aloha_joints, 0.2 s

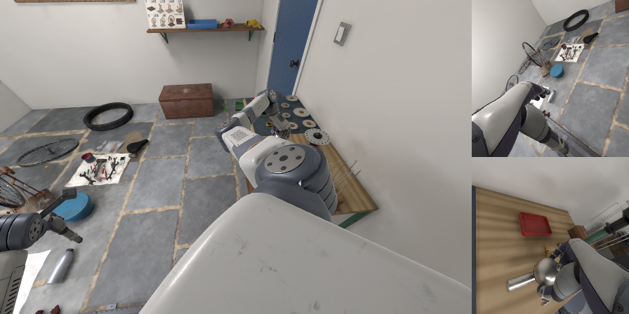R joints 58 33 92 61 -96 -93 94, 191 -745 100, 0 0 -100, -99 16 0, 37, tips 15 11 124, 15 83 126, 6 44 74, -10 40 65, -22 39 59. L joints 47 15 -49 91 17 -87 48, 623 50 144, 0 0 -100, -100 0 0, 96, tips 15 12 123, 21 -106 124, 4 -106 125, -13 -107 122, -28 -104 102. Torso joints 774. Base. Head -61 49. Camera 88 -69 663, 32 -58 -75, -88 -48 0
[0.819, 0.258, -0.862, 1.595, 0.300, -1.516, 0.835, 1.00, 0.015, 0.012, 0.123, 0.021, -0.106, 0.124, 0.004, -0.106, 0.125, -0.013, -0.107, 0.122, -0.028, -0.104, 0.102, 1.004, 0.572, 1.613, 1.058, -1.669, -1.623, 1.647, 0.39, 0.015, 0.011, 0.124, 0.015, 0.083, 0.126, 0.006, 0.044, 0.074, -0.010, 0.040, 0.065, -0.022, 0.039, 0.059, 0.774, 0.000, 0.000, 0.000, -1.068, 0.850]

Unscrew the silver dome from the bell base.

[0.819, 0.259, -0.861, 1.594, 0.301, -1.515, 0.834, 1.00, 0.015, 0.012, 0.123, 0.021, -0.106, 0.124, 0.004, -0.106, 0.125, -0.013, -0.107, 0.122, -0.028, -0.104, 0.102, 1.012, 0.612, 1.623, 0.995, -1.672, -1.682, 1.754, 0.38, 0.015, 0.013, 0.124, 0.015, 0.079, 0.126, 0.006, 0.044, 0.074, -0.010, 0.041, 0.066, -0.021, 0.039, 0.059, 0.774, 0.000, 0.000, 0.000, -1.067, 0.850]
